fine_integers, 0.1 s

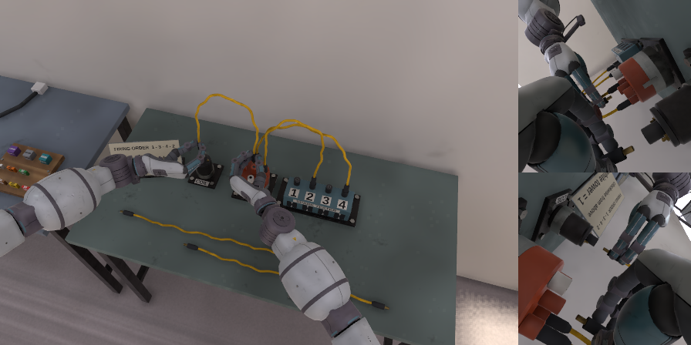R 811 63 180, 100 7 0, -7 100 1, 7, tips 22 45 154, 34 74 155, 10 71 155. L 813 251 171, 93 -36 0, 36 93 0, 7, tips 21 -44 153, 34 -72 155, 10 -71 154. Camera 143 -172 1149, 53 17 -83, 29 -96 -2
81137,6279,17956,-487,15741,617,700,2183,4498,15356,3397,7410,15477,980,7065,15505,81322,25094,17133,2884,15508,-2881,683,2074,-4447,15344,3362,-7207,15496,966,-7132,15449

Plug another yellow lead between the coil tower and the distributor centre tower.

81346,6258,18010,-491,15743,613,0,2362,6521,14649,3199,6447,15167,826,6005,15004,81315,25078,17157,2893,15509,-2874,0,2443,-7219,14256,3102,-5833,14977,834,-5954,14875
